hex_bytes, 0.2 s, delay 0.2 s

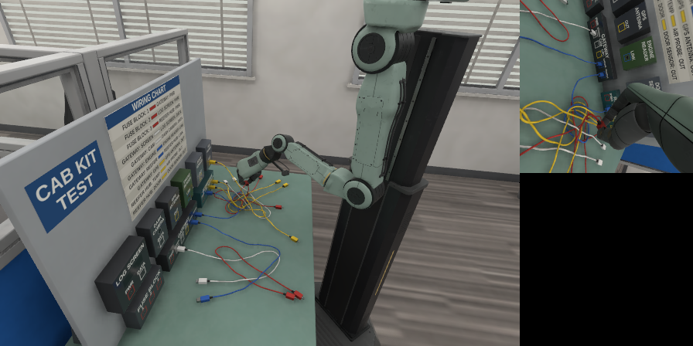R -32 676 1011, -12 86 50, -94 7 -35, 0, tips 21 43 148, 21 71 151, 8 54 75, -13 52 67. Base. Camera 816, 2 53 85, 100 -4 0

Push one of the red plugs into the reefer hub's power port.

7EF87C8106F87E9678FEC800800800800800800800800800800800800800800800
